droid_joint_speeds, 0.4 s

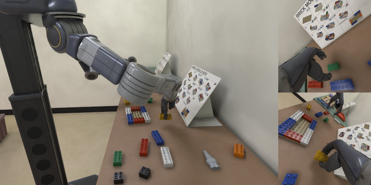R joints 50 64 -103 80 91 -43 -43, 498 -136 67, 0 -1 -100, 41 91 0, 25, tips 15 25 124, 23 65 125, 7 65 125, -10 43 56, -22 42 51. L joints 52 41 -68 85 38 -63 -1, 563 220 107, 0 0 -100, -95 32 0, 58, tips 15 -10 124, 23 -83 125, 6 -83 125, -10 -40 66, -21 -39 59. Torso joints 638. Base. Camera 97 -820 465, 33 89 -32, 93 -36 -3

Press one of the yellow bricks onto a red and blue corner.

[-0.56, -0.02, -0.03, 0.09, -0.38, 0.16, 0.62, 0.89, 0.000, 0.000, 0.000, 0.000, 0.000, 0.000, 0.000, 0.000, 0.000, 0.000, 0.000, 0.000, 0.000, 0.000, 0.000, 0.00, 0.00, 0.00, 0.00, 0.00, 0.00, 0.00, 0.40, 0.000, 0.000, 0.000, 0.000, 0.000, 0.000, 0.000, 0.000, 0.000, 0.000, 0.000, 0.000, 0.000, 0.000, 0.000, 0.000, 0.000, 0.000, 0.000]
